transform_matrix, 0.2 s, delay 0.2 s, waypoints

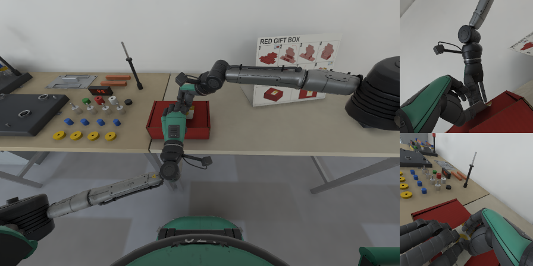R 548 69 899, -15 29 -95, 87 50 1, 16, tips 15 32 124, 21 62 126, 4 62 125, -13 61 121, -28 65 110. L 496 64 922, 90 -1 -43, -43 0 -90, 27, tips 16 -22 125, 21 -64 126, 4 -64 126, -13 -64 121, -27 -66 109. Base. Head 0 45. Camera 139 0 1276, 60 0 -80, 0 -100 0
right matrix: -0.475 0.867 -0.148 0.548 0.819 0.498 0.286 0.069 0.322 0.015 -0.947 0.899; gripper: 0.016; thumb: 0.015 0.032 0.124; index: 0.021 0.062 0.126; middle: 0.004 0.062 0.125; ring: -0.013 0.061 0.121; little: -0.028 0.065 0.110
left matrix: -0.010 -0.434 0.901 0.496 -1.000 0.004 -0.010 0.064 0.001 -0.901 -0.434 0.922; gripper: 0.027; thumb: 0.016 -0.022 0.125; index: 0.021 -0.064 0.126; middle: 0.004 -0.064 0.126; ring: -0.013 -0.064 0.121; little: -0.027 -0.066 0.109
base: 0.000 0.000 0.000
head: 0.001 0.785

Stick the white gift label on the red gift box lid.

right matrix: -0.470 0.866 -0.168 0.547 0.820 0.499 0.281 0.067 0.328 -0.006 -0.945 0.891; gripper: 0.017; thumb: 0.014 0.031 0.125; ring: -0.014 0.070 0.125
left matrix: -0.010 -0.517 0.856 0.486 -1.000 0.004 -0.009 0.064 0.001 -0.856 -0.517 0.947; gripper: 0.014; thumb: 0.014 -0.029 0.123; middle: 0.005 -0.064 0.126; ring: -0.013 -0.064 0.122; little: -0.028 -0.066 0.109
